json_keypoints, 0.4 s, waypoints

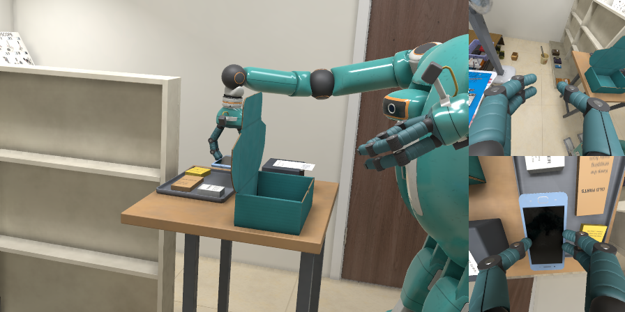R 578 -236 87, 1 1 -100, 97 -25 1, 48, tips 0 -33 146, 12 32 147, -12 32 147. L 323 529 291, 81 -32 -50, -28 -95 15, 32, tips 0 25 146, 12 -24 147, -12 -24 147. Base. Camera 490 1290 447, 5 -97 -23, -100 -6 5
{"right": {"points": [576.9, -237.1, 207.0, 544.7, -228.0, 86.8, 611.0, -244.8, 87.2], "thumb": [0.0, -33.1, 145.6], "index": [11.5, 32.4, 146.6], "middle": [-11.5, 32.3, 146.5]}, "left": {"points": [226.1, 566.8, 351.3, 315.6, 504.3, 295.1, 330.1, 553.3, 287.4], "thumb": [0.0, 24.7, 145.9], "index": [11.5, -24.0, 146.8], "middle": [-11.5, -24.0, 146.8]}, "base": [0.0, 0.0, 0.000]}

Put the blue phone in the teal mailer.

{"right": {"points": [576.7, -238.0, 230.4, 551.3, -230.6, 110.3, 603.5, -243.9, 110.5], "thumb": [0.0, -19.4, 142.6], "index": [11.5, 22.3, 144.6], "middle": [-11.5, 22.2, 144.5]}, "left": {"points": [226.2, 566.8, 351.1, 315.6, 504.2, 294.8, 330.1, 553.4, 287.2], "thumb": [0.0, 24.7, 146.0], "index": [11.5, -23.5, 147.0], "middle": [-11.5, -23.5, 147.0]}}
